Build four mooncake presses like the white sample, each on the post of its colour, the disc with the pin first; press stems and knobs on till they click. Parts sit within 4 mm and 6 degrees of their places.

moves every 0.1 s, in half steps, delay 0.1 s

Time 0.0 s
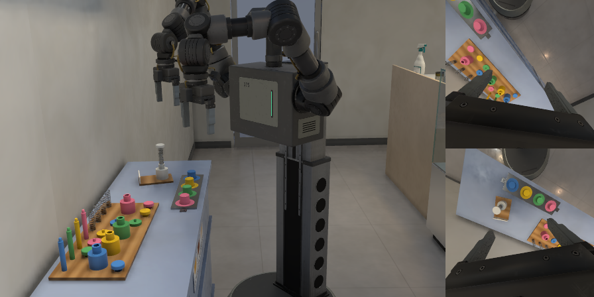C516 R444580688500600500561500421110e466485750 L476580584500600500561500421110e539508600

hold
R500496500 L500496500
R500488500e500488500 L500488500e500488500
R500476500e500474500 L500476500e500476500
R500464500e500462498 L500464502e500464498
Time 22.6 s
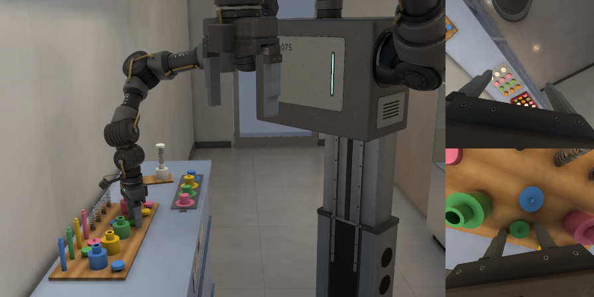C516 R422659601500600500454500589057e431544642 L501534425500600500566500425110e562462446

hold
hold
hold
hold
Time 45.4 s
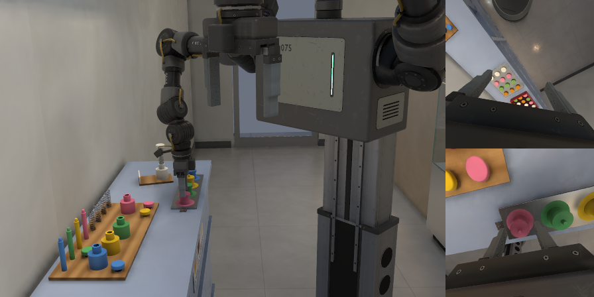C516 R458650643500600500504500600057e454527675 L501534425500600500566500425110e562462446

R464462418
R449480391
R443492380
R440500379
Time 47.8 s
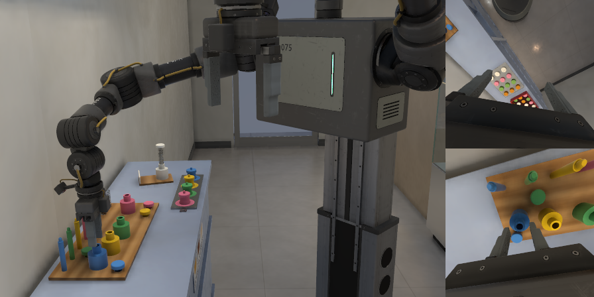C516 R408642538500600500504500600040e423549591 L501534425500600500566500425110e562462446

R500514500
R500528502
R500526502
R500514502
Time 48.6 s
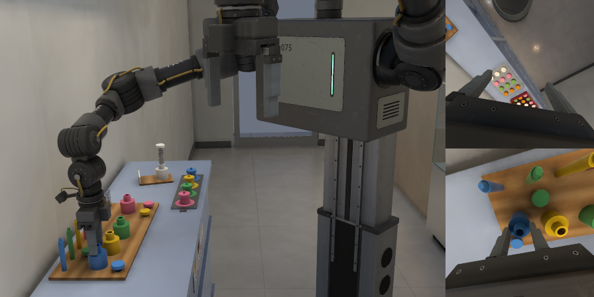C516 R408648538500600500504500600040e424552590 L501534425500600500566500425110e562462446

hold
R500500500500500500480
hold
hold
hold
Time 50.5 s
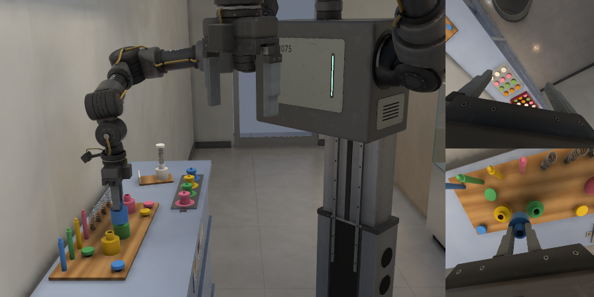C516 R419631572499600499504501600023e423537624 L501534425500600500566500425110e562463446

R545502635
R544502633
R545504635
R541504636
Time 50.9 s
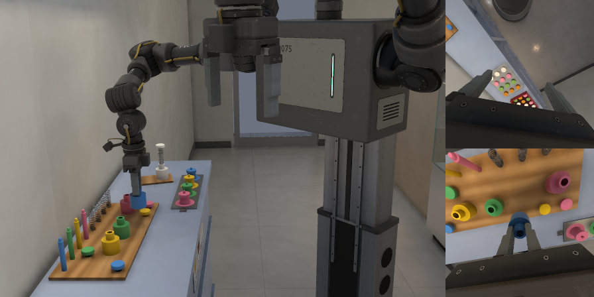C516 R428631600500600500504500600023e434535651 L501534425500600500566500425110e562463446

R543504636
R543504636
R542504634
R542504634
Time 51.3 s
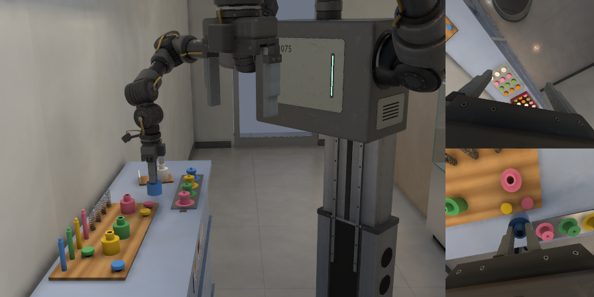C516 R436632628500600500504500600023e453530673 L501534425500600500566500425110e562463446

R542504634
R542504634e597460553
R542504634e593466544
R542504634e584472533
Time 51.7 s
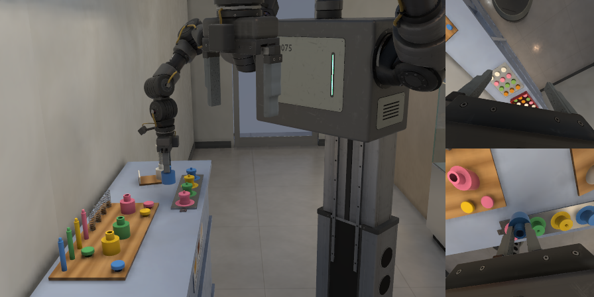C516 R445633656500600500504500600023e473521687 L501534425500600500566500425110e562462446

R543504636e576476525
R540502634e571482520
R543502636
R541504630
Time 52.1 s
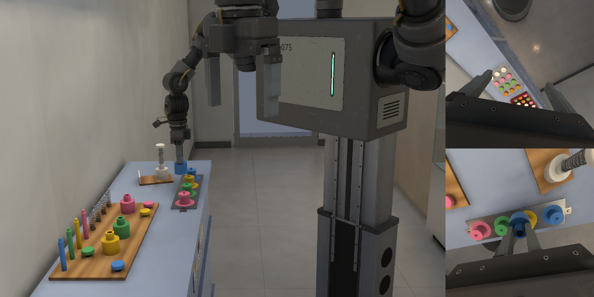C516 R454634684500600499504501600023e489515693 L501534425500600500566500425110e562462446

R535504613
R527502588e529512508
R516500550
hold
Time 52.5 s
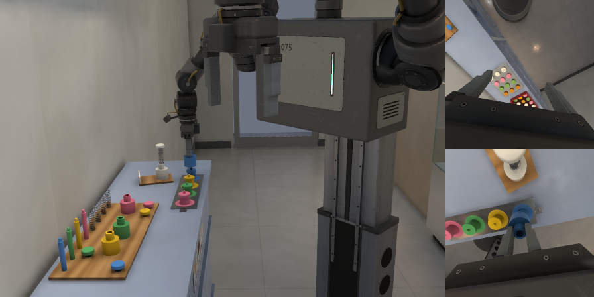C516 R461635706500600499504501600023e496515694 L501534425500600500566500425110e562462446

hold
hold
hold
hold
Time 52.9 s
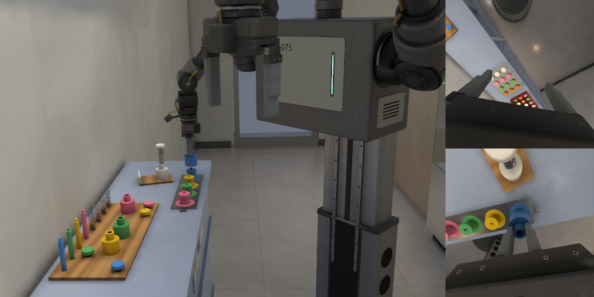C516 R461635707500600500504500600023e498516694 L501534425500600500566500425110e562462446

R500510500
R500522498
R498530499
R500536500
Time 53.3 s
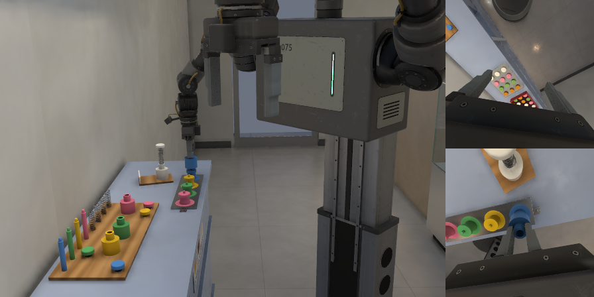C516 R461638706500600500504500600023e497517695 L501534425500600500566500425110e562462446

R500544500
R500546500
R500536500
R500522500
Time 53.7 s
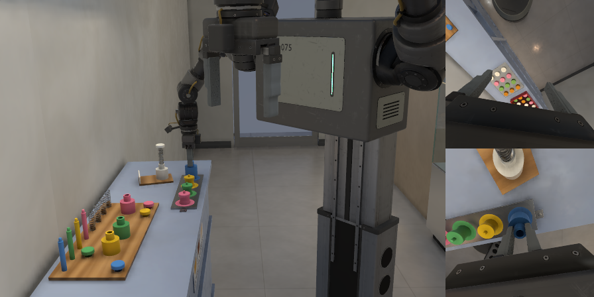C516 R461647707500600500504500600023e494524694 L501534425500600500566500425110e562462446

R501510498
hold
R500500500
hold
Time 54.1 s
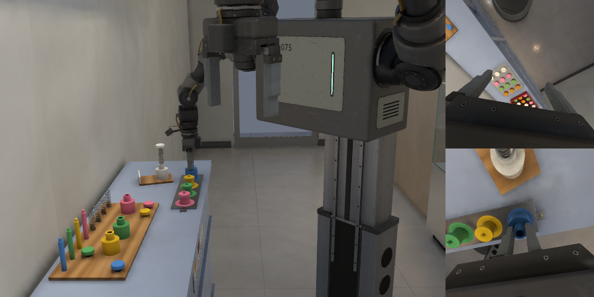C516 R461649706500600500504500600023e493526694 L501534425500600500566500425110e562462446

hold
hold
R502500500500500500517
hold
hold
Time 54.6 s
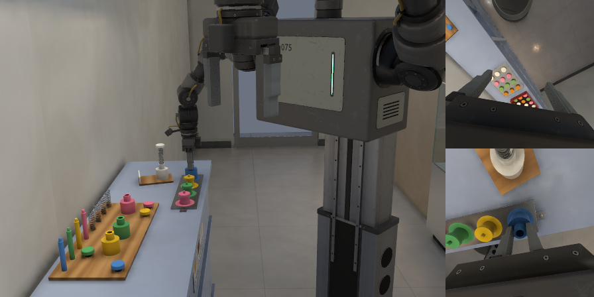C516 R461649706500600500504500600034e493526694 L501534425500600500566500425110e562462446

hold
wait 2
R500474500
R496450493e519462504
R476448459
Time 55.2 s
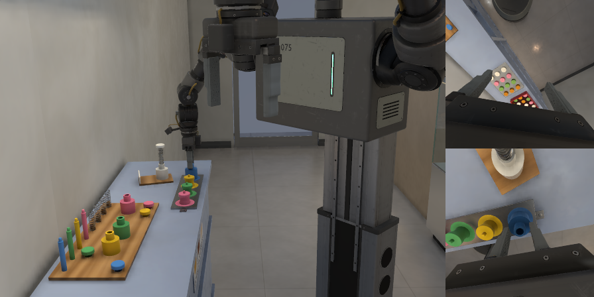C516 R461646706500600500504500600040e493525694 L501534425500600500566500425110e562462446

R452462419
R433482391
R426498382e441516483
R424506378
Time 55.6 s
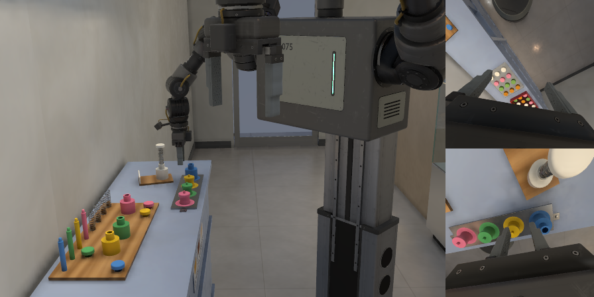C516 R451639689500600500504500600040e490519693 L501534425500600500566500425110e562462445

R426506382
R428504381
R428504379
R428504379
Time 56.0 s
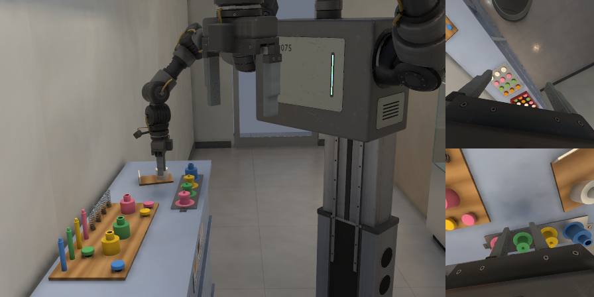C516 R435640665500600500504500600040e473524687 L501534425500600500566500425110e562462446

R428504379
R426504382
R429504383
R439502399
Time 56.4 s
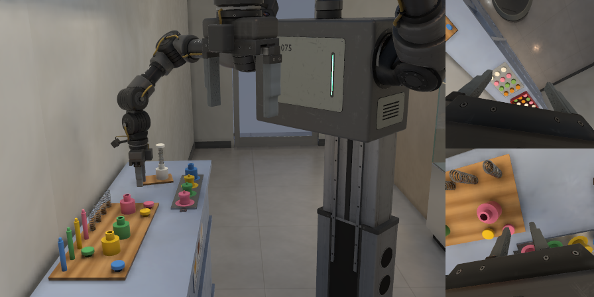C516 R420641640500600500504500600040e454530675 L501534425500600500566500425110e562462446

R452502421e443512442
R475500457e466504463
R492498483
hold
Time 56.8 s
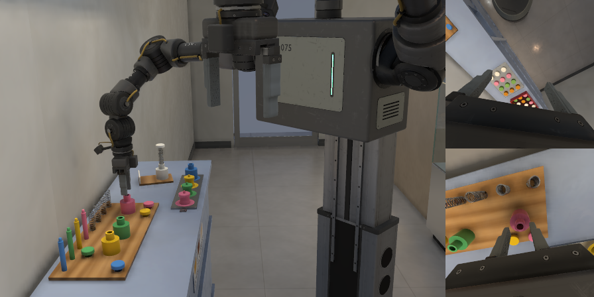C516 R412642626500600500504500600040e442533662 L501534425500600500566500425110e562462446

hold
hold
hold
R500516500
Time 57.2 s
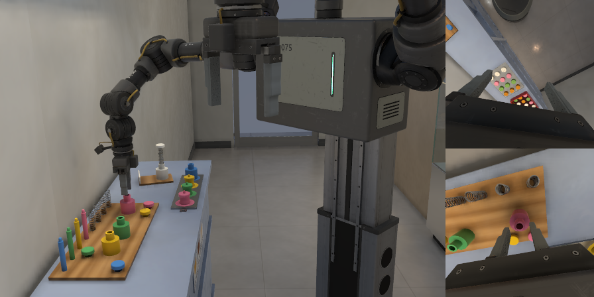C516 R412642626500600500504500600040e442533662 L501534425500600500566500425110e562462446

R500530502
R501526504
R500514502
R500512500
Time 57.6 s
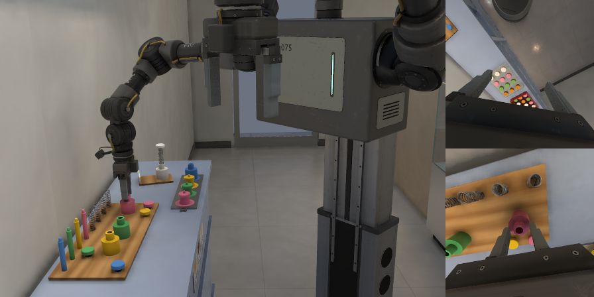C516 R412646626500600500504500600040e441534661 L501534425500600500566500425110e562462446

R502514500
R502510500
hold
hold
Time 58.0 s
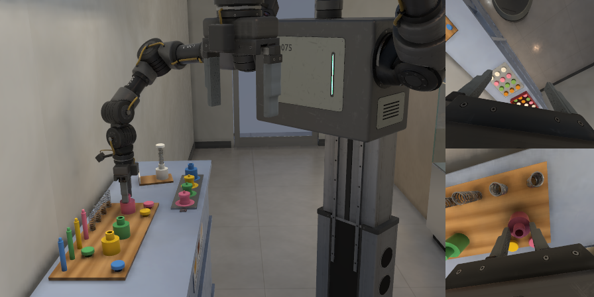C516 R412649626500600500504500600040e440535660 L501534425500600500566500425110e562462446

R500498500500500500480
hold
R500500500
hold
hold
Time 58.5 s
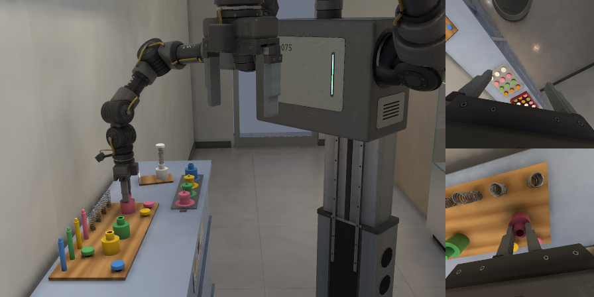C516 R412648626500600500504500600023e440535660 L501534425500600500566500425110e562462446

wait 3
R500480500500500500494
R507462502
R536458512
R567464523
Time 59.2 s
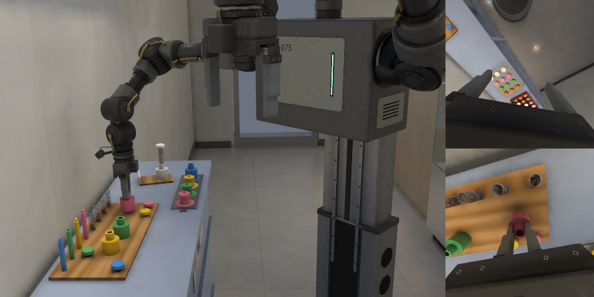C516 R412645627500600500504500600022e442534662 L501534425500600500566500425110e562462446

R590472534
R599478536
R603482537
R601484535
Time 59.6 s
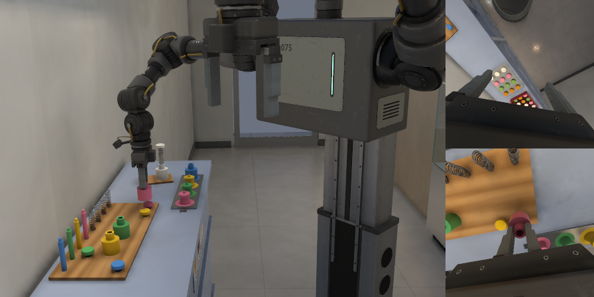C516 R429639633500600500504500600022e453530674 L501534425500600500566500425110e562462446

R599486534e574486550
R597486534
R585490529
R568496525
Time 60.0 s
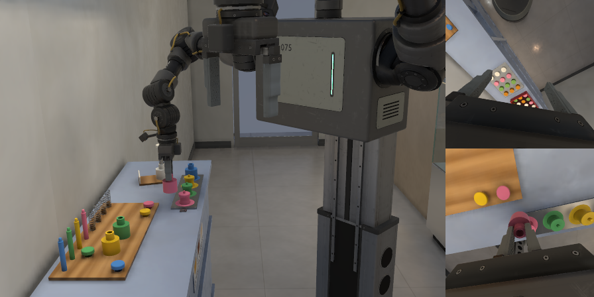C516 R449635640500600500504500600022e468527684 L501534425500600500566500425110e562462446

R538500513
hold
hold
hold
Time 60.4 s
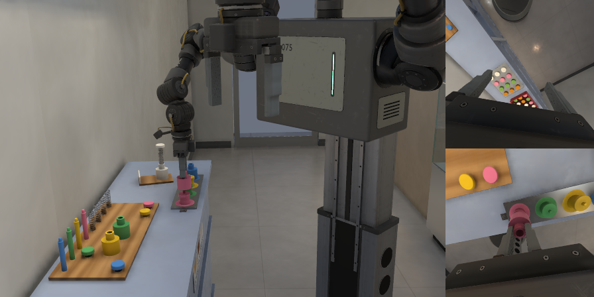C516 R459635643500600500504500600022e474525688 L501534425500600500566500425110e562462446

hold
R500510500
R500522500
R500530500
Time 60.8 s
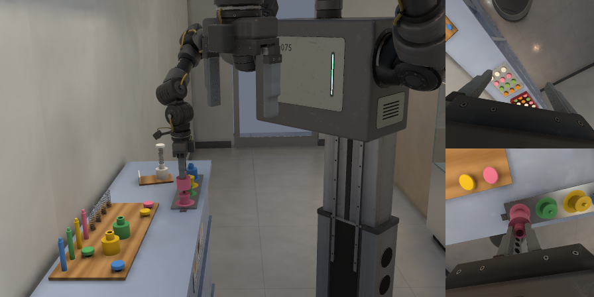C516 R458636643500600500504500600022e474525687 L501534425500600500566500425110e562462446

R498534499
R500542498e459506475
R500546500e452506470
R502538501e459506475
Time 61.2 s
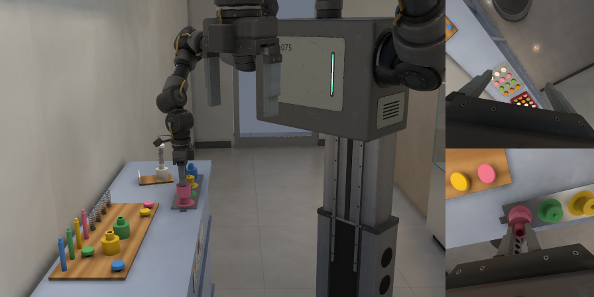C516 R458643643500600500504500600022e467527684 L501534425500600500566500425110e562462446

R500524500
R500510500
hold
hold
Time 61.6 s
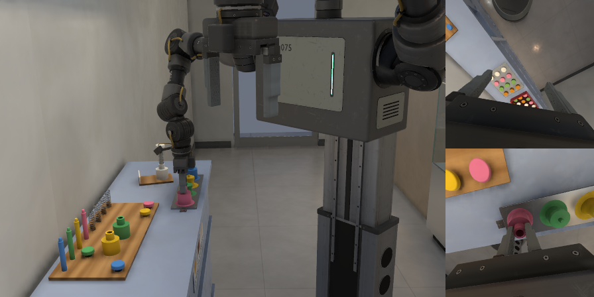C516 R458649643500600500504500600022e461528680 L501534425500600500566500425110e562462446

R500500500500500500518
hold
hold
hold
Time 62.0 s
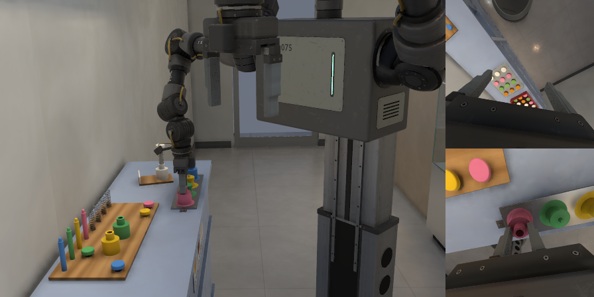C516 R458649643500600500504500600039e461528680 L501534425500600500566500425110e562462446

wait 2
R502474500e512486507
R497452495
R480448470
R458462438
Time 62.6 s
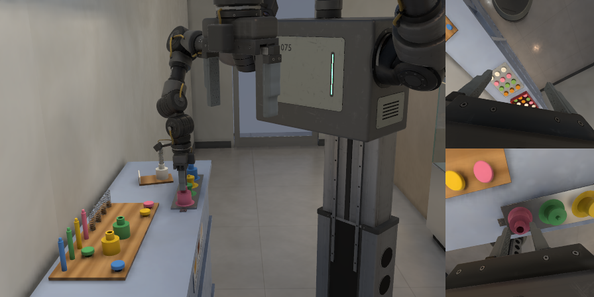C516 R458644643500600500504500600040e464525682 L501534425500600500566500425110e562462446

R442482413
R434498407
R434506405
R437506408
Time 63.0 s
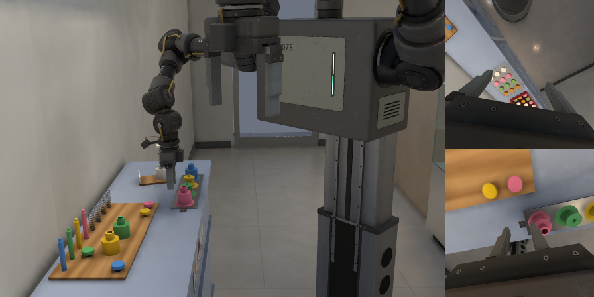C516 R448639627500600500504500600040e454529674 L501534425500600500566500425110e562462446

R439504408
R439502410
R436504406e437518410
R436504406e443512409
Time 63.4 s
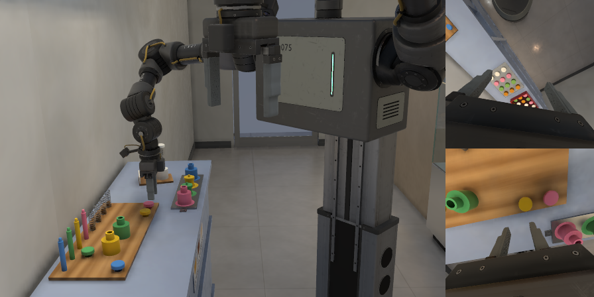C516 R434640608500600500504500600040e439536658 L501534425500600500566500425110e562462446

R434504405
R439504410
R448504422
R461502441
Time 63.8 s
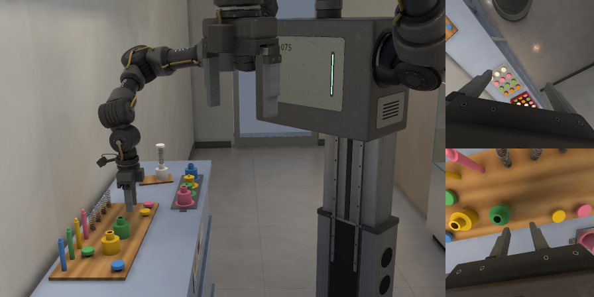C516 R421642588501600500504500600040e429539639 L501534425500600500566500425110e562462446

R478500468
hold
R500500500
hold
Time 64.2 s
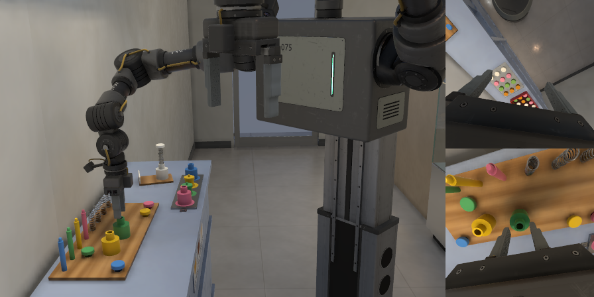C516 R416642580500600500504500600040e426540631 L501534425500600500566500425110e562462446

hold
R500514500
R500528500
R502526501
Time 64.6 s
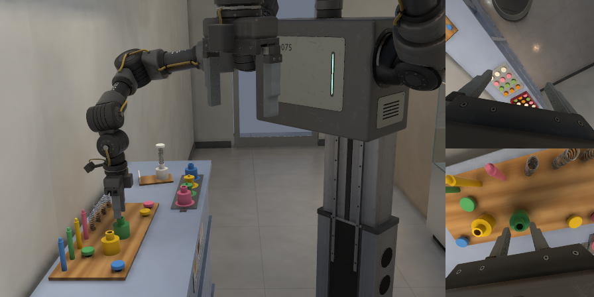C516 R416643581500600500504500600040e426541631 L501534425500600500566500425110e562462446

R500514502
R500512502
R500514502
R500510500
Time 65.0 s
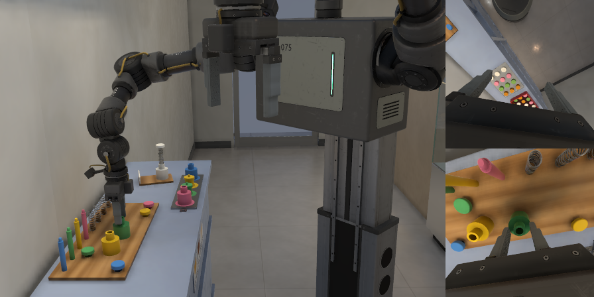C516 R416647581500600500504500600040e426543630 L501534425500600500566500425110e562462446

R500504498
hold
R500500500500500500480
hold
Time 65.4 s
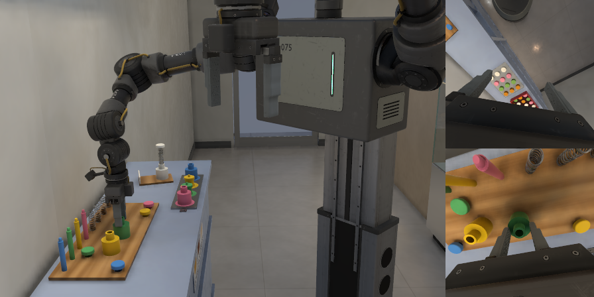C516 R416649581500600500504500600040e426544630 L501534425500600500566500425110e562462446

hold
hold
hold
hold
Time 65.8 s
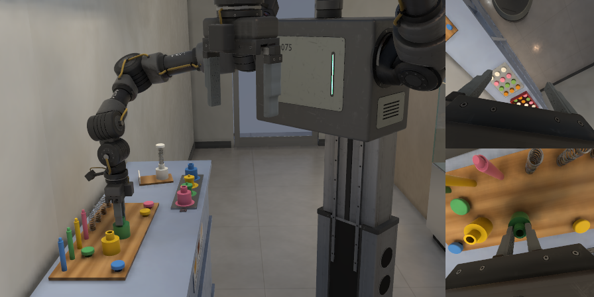C516 R416649581500600500504500600023e426544630 L501534425500600500566500425110e562462446

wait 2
R502480500500500500494
R506462507
R523456544
R545462586
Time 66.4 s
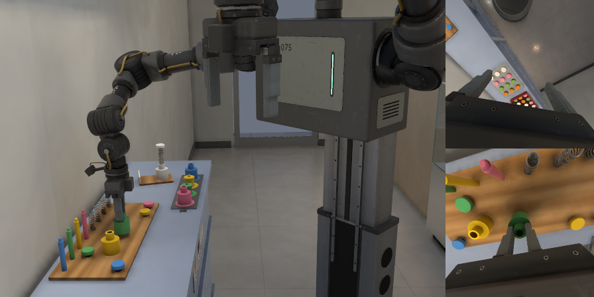C516 R416644582500600500504500600023e426542631 L501534425500600500566500425110e562462446

R558468614
R565474624
R567478626
R567480624
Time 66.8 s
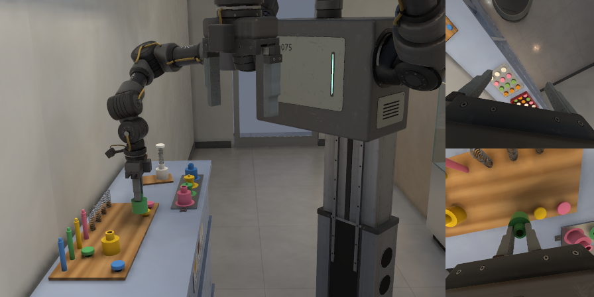C516 R428637605500600500504500600023e436536653 L501534426500600500566500425110e562462446

R567480624
R567478624e609458602
R566480622e617458593
R567484626e622462582
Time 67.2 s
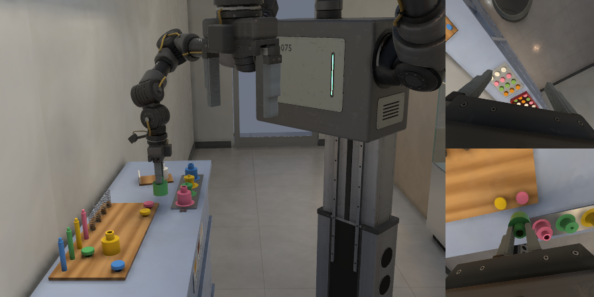C516 R442633631500600500504500600023e455528675 L501534425500600500566500425110e562462446

R565494624
R564506620
R555514602e593474535
R541518579
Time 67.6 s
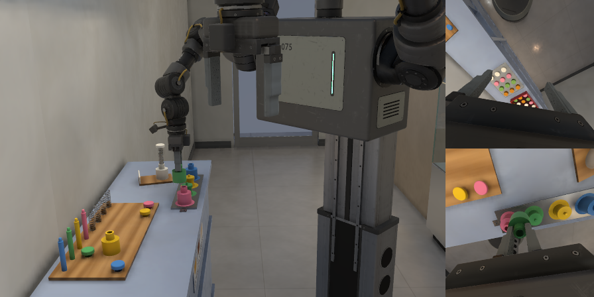C516 R456633656500600500504500600023e480520690 L501534426500600500566500425110e562462445

R520514542
R506506517
hold
hold
